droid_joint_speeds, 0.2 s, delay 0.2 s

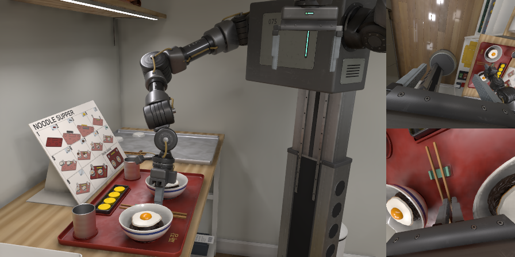R joints 68 16 -111 80 -45 -23 11, 540 -101 825, 23 15 -96, -66 -70 -27, 8. L joints 138 39 -107 139 -70 35 -128, 359 237 1274, 0 0 -100, 66 -75 0, 110. Torso joints 879. Base. Camera 979 696 1324, -56 -79 -26, -82 57 2

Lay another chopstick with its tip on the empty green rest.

[0.07, 0.04, 0.04, 0.12, -0.10, -0.02, 0.08, 0.92, 0.00, 0.00, 0.00, 0.00, 0.00, 0.00, 0.00, 0.00, 0.000, 0.000, 0.000, 0.00]
